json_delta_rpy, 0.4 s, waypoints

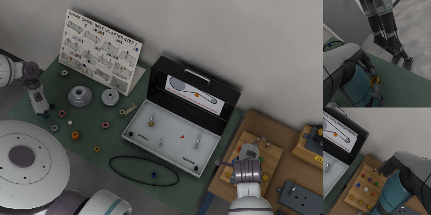R 520 -473 1117, 0 0 -100, 100 0 0, 119, tips 21 -14 152, 30 130 154, 6 130 155. L 417 447 823, 0 -1 -100, 51 86 -1, 9, tips 24 -37 133, 27 -78 135, 9 -55 79. Base. Camera -144 -411 2537, 45 20 -87, 48 -88 5

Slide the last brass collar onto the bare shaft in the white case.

{"right": {"position": {"x": 0.7, "y": -1.1, "z": -1.4}, "rotation": {"roll": 0.1, "pitch": 0.1, "yaw": 0.0}, "thumb": {"thumb_x": -0.1, "thumb_y": 0.1, "thumb_z": 0.0}}, "left": {"position": {"x": 32.4, "y": -98.0, "z": 21.5}, "rotation": {"roll": -0.9, "pitch": 1.8, "yaw": -1.3}, "grip": 0.00, "thumb": {"thumb_x": -0.2, "thumb_y": -3.0, "thumb_z": -1.0}, "index": {"index_x": 0.0, "index_y": 3.0, "index_z": -2.0}, "middle": {"middle_x": 0.0, "middle_y": -0.4, "middle_z": -0.3}}, "base": {"forward": -0.1, "left": -0.2, "turn_left": 0.0}}
